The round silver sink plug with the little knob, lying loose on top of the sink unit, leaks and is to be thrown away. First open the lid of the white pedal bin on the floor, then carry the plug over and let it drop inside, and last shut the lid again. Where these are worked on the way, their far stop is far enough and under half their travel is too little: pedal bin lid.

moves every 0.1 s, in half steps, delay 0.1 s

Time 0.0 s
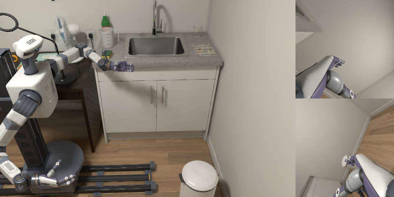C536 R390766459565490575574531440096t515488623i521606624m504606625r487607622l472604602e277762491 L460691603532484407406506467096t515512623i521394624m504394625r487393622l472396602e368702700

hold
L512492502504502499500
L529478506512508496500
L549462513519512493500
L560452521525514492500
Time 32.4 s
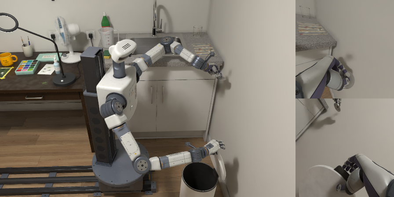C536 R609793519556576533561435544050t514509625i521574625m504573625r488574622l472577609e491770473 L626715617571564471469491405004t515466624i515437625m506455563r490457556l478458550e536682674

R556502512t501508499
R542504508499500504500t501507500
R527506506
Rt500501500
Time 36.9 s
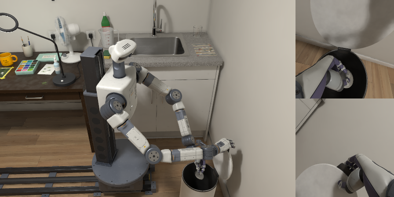C536 R625794523552579532565439546039t515520624i521574625m504573625r488574622l472577609e505764483 L588843515495561421421449466008t514469624i517436625m506455563r490457556l478458550e545751604

Lt500510500i498493500m500500506r500501504l500501503
Lm500500506r500502507l501502506
Li499499500m500500506r500501504l501501503
Lm500501505r500499503l500500502
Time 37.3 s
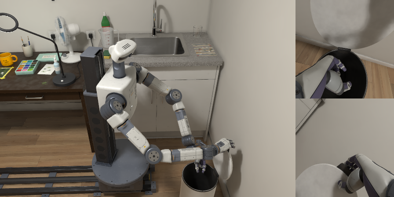C536 R625794523552579532565439546039t515520624i521574625m504573625r488574622l472577609e505764483 L588843515495561421421449466022t514479624i516428625m506455569r490459562l478460555e545751604

Lm500501504r500500502l500500502
Lr500500502
Lt501500500
Lr500500501l501500502
Lr500501501
hold
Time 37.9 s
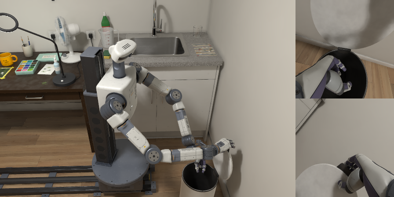C536 R625794523552579532565439546039t515520624i521574625m504573625r488574622l472577609e505764483 L588843515495561421421449466022t515479624i516427625m506457574r490459565l478461558e545751604

Lr500501501
Rt497505500
L500502498
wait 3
Rt497505499
hold
L500494512500498500500t500503500i500497500
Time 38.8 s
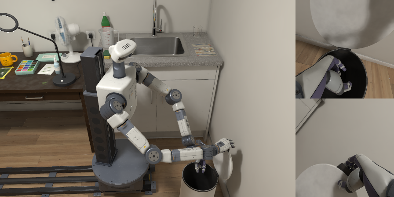C536 R625794523552579532565439546039t515520625i521574625m504573625r488574622l472577609e505764483 L588844515495561421421449466022t515479624i516427625m506457574r490460566l479461560e545751603

L501482532503492504500
Rt497505499 L502468554507486507500t500506500i500494500
L500460567509482509500
R493498497 L498456577510480511500t500508500i499492500
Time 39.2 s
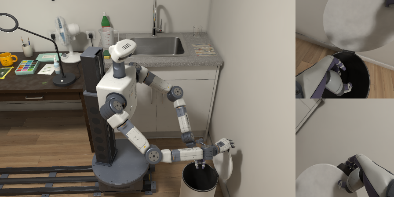C536 R625794523552579532565439546039t515520625i521574625m504573625r488574622l472577609e505764483 L588839522498564423425448459029t515484624i516423625m506457574r490460566l479461560e548749610

R477496493501500496500 L499454585510476511500e527450571
R452494489501500494500 L500454593512474512500t500509500i500491500
R429496487503500491500t501500500e427530447 L499456595512474512500
R408502484503502491500t502496500 L499458595512474514500t500509500i500491500
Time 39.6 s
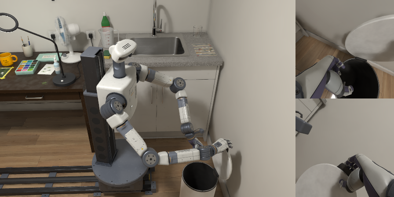C536 R621793522553578533563437546034t512524624i521574625m504573625r488574622l472577609e501767479 L588832537505568427435447446040t515491624i515415625m506457574r490460566l479461560e553739624

R396510482505504491500t503496501 L498464589510476513500i500494500
R386520481502504490500 L498470581510478513500t500507500i500493500
R384530480502502490500 L499476573508478511500
R387540479502502490500t500499500 L501480561507482509500t500505500i500496500
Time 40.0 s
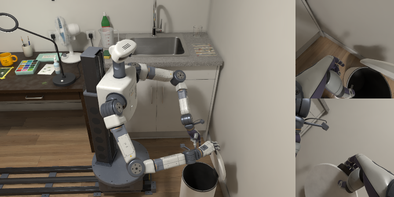C536 R601794518559574533560433543038t515521625i521574625m504573625r488574622l472577609e481773468 L588824555510574434450446432054t515500624i515406625m506457574r490460566l479461560e554732637

R394554480504504489500 L500486551505486507500
R402568483504504489500t500498500i500502500m500503501r500502500l500502500 L499492535505490505500
R409584486502504490500t500498500 L501496518
R421594486502504490500t500496500i500504500m500504500r500504500l500504500
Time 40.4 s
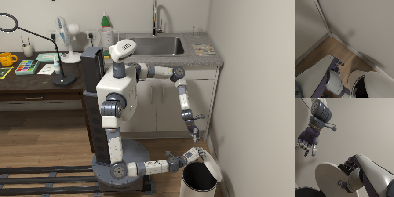C536 R578806514566568533555427540041t515519625i521575625m504575625r488575622l472578609e457783472 L588821566514577438461447425061t515505624i515402625m506457574r490460566l479461560e554728644

R429602489502504490500
R442604491500502490500t500496500i500504500m500504500r500504500l500504500e465524586
R452608491500502490500t500497500e489516571
R467596493501504492500e508510553
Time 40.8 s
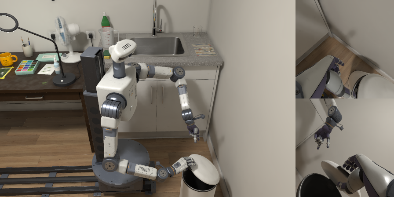C536 R565826511571562532551422537049t515515625i521579625m504579625r488579622l472582609e443790492 L588821566514578438461447425061t515505624i515402625m506457574r490460566l479461560e554728644

R475588496501504494500
R486570498499502494500
R492556499499502496500
R496540499
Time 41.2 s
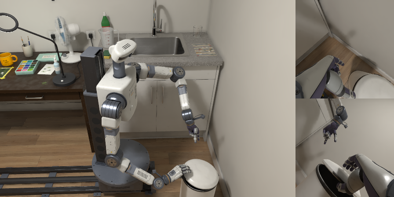C536 R560840511575559531548420536052t515513625i521580625m504580626r488580622l472583609e447792501 L588821566514578438461447425061t515505624i515402625m506457574r490460566l479461560e554728644

R496526501500500498500
R500516498
R500512500
R500510500t500501499
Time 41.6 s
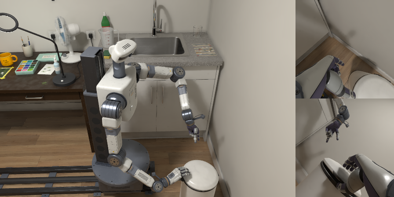C536 R560847510576557531547419535052t515513625i521580625m504580626r488580622l472583609e451792503 L588821566514578438461447425061t515505624i515402625m506457574r490460566l479461560e554728644

R500508500
R500508500
R500508500t500501500
R496510499500502500500
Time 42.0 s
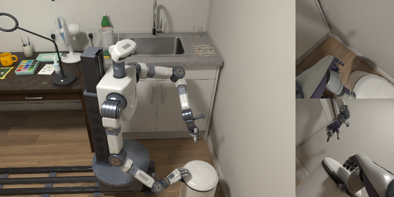C536 R559849510576557531547419535052t515513624i521580625m504580626r488580622l472583609e452792503 L588821566514578438461447425061t515505624i515402625m506457574r490460566l479461560e554728644

R491510497
R479506497t500499501i500501500m500502500r500502500l500502500
R465502495
R448492490t500495500i500505500m500505500r500505500l501503500
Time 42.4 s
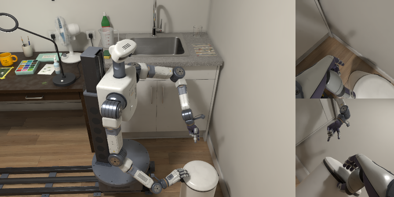C536 R557850510576557530547419535053t515513624i521581625m504581626r488581622l472584609e452792504 L588821566514578438461447425061t515505624i515402625m506457574r490460566l479461560e554728644

R435482488498500502500l501503500e424496492
R425466485t500490500i500510500m500509500r500509500l501506499e403490487
R419450486497498505500l500505499
R423438486497498507500t500490500i500509500m500509500r500509500l499509497
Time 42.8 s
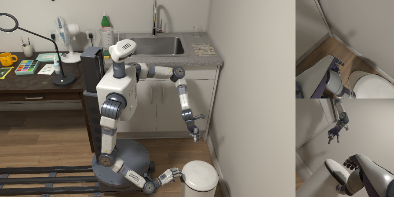C536 R546847508576558530548420536064t515508624i521586626m504586626r488587622l473588609e437791502 L588821566514578438461447425061t515505624i515402625m506457574r490460566l479461560e554728644

R431432488497500509500t500493500i500507500m500507500r500508500l499507497
R448436490499500506500t500491500i500508500m500509500r500509500l500508496
R460444492499500504500i500506500
R477460495498500502500
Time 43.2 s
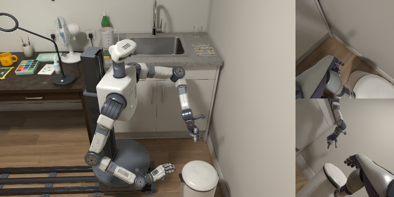C536 R532834505572563529552423538086t515496625i521598626m504597626r488598622l472596607e417785499 L588821566514578438461447425061t515505624i515402625m506457574r490460566l479461560e554728644

R488480500
Rl499504498
R500500500
hold
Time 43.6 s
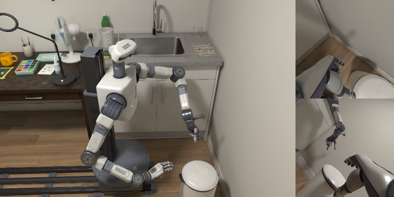C536 R529829505571564528553424538093t515492624i521601626m504601626r488601622l473598606e412783498 L588821566514578438461447425061t515505624i515402625m506457574r490460566l479461560e554728644

hold
hold
hold
hold
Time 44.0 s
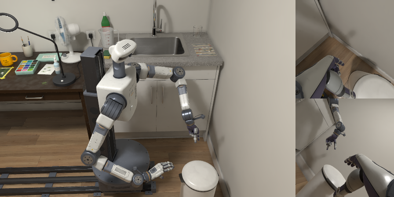C536 R529829505572564528553424538093t515493624i521601626m504601626r488601622l473599605e412783498 L588821566514578438461447425061t515505624i515402625m506457574r490460566l479461560e554728644

hold
hold
hold
hold
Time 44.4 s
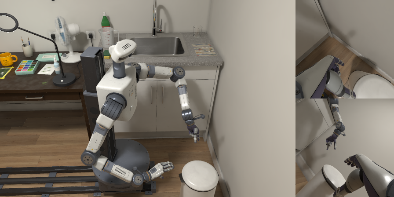C536 R529829505572564528553424538093t515493624i521601626m504601626r488601622l473599605e412783498 L588821566514578438461447425061t515505624i515402625m506457574r490460566l479461560e554728644

done
